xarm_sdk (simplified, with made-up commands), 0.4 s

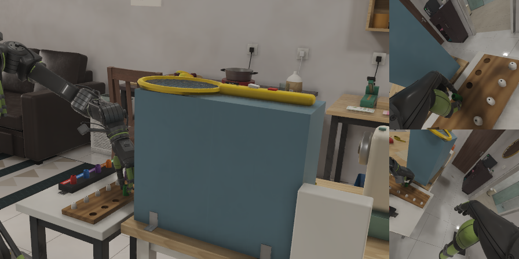R 482 -124 287, 0 0 -100, 100 0 0, 96, tips 15 -12 123, 21 106 124, 4 106 125, -13 107 122, -28 104 102. L 668 163 37, 3 -2 -100, -97 24 -4, 8, tips 15 -30 124, 16 -62 125, 6 -43 73, -10 -40 65, -21 -39 59. Base. Camera 1472 -647 538, -55 79 -27, 81 58 4
right.set_servo_cartesian([482.4, -124.3, 287.4, -179.9, 0.1, 90.0])
right.set_gripper_position(850)
right.move_thumb(14.9, -12.0, 123.1)
right.move_index(21.1, 105.7, 124.2)
right.move_middle(3.9, 106.3, 125.3)
right.move_ring(-12.6, 106.7, 121.6)
right.move_little(-28.2, 104.4, 102.2)
left.set_servo_cartesian([668.2, 162.8, 37.5, -177.9, -0.4, -104.2])
left.set_gripper_position(67)
left.move_thumb(15.4, -30.2, 124.0)
left.move_index(15.5, -62.4, 125.5)
left.move_middle(6.2, -43.1, 73.3)
left.move_ring(-10.0, -40.4, 65.5)
left.move_little(-21.5, -39.3, 59.3)
base.move(0.0, 0.0, 0.0)

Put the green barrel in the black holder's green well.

right.set_servo_cartesian([482.6, -124.2, 287.3, -179.9, 0.0, 90.0])
left.set_servo_cartesian([668.2, 162.8, 37.6, -177.9, -0.4, -104.2])
left.set_gripper_position(0)
left.move_thumb(15.3, -31.7, 124.3)
left.move_index(15.5, -58.4, 124.8)
left.move_middle(6.1, -43.2, 74.0)
left.move_ring(-10.0, -40.5, 66.0)
left.move_little(-21.3, -39.3, 59.7)
base.move(0.2, 0.0, 0.0)
